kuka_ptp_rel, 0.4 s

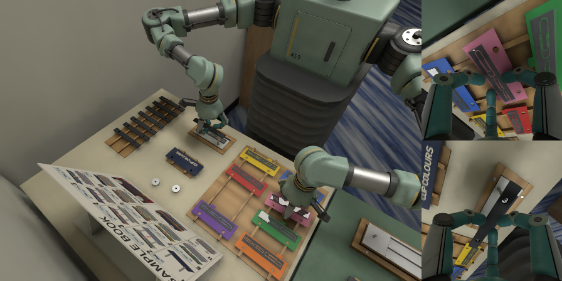R joints 83 44 -97 127 -130 101 50, 368 -181 59, -6 -1 -100, -100 -4 6, 20, tips 0 -19 133, 14 10 132, -14 10 131. L joints 73 43 -91 115 -135 101 49, 411 189 11, -7 -1 -100, 99 14 -7, 28, tips 0 26 132, 16 -11 133, -17 -11 132. Torso joints 355. Base. Camera 820 204 708, -49 -41 -77, -65 76 1

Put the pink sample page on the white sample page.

R: PTP_REL {A1 -0.43, A2 0.04, A3 -0.21, A4 -0.06, A5 -0.43, A6 -0.31, A7 0.12}
R: GRIP(5.0)
L: PTP_REL {A1 0.00, A2 0.01, A3 0.00, A4 0.06, A5 -0.03, A6 0.01, A7 0.04}
L: GRIP(11.5)
L: SET_thumb({thumb_x 0.0, thumb_y -2.4, thumb_z -0.9})
L: SET_index({index_x -1.6, index_y 1.1, index_z -0.2})
L: SET_middle({middle_x 2.2, middle_y 1.2, middle_z -0.2})
